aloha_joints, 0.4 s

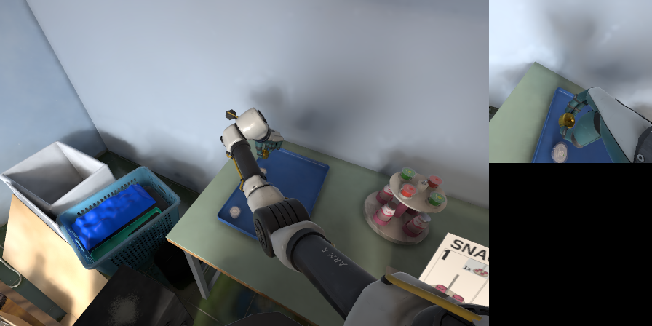R joints 49 1 48 -32 -76 63, 654 -326 77, 0 0 -100, 49 -87 0, 25, tips 15 26 124, 24 66 125, 6 65 125, -10 42 57, -22 41 51. Torso joints 325. Base. Head -20 43. Camera 97 -32 666, 65 -25 -72, -34 -94 2
[0.857, 0.012, 0.846, -0.560, -1.326, 1.097, 0.26, 0.015, 0.026, 0.124, 0.024, 0.066, 0.125, 0.006, 0.065, 0.125, -0.010, 0.042, 0.057, -0.022, 0.041, 0.051, 0.325, 0.000, 0.000, 0.000, -0.352, 0.753]

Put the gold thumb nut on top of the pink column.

[0.862, 0.012, 0.786, -0.564, -1.302, 1.112, 0.10, 0.015, 0.039, 0.121, 0.023, 0.061, 0.124, 0.006, 0.058, 0.123, -0.010, 0.043, 0.056, -0.022, 0.041, 0.051, 0.369, 0.000, 0.000, 0.000, -0.352, 0.752]
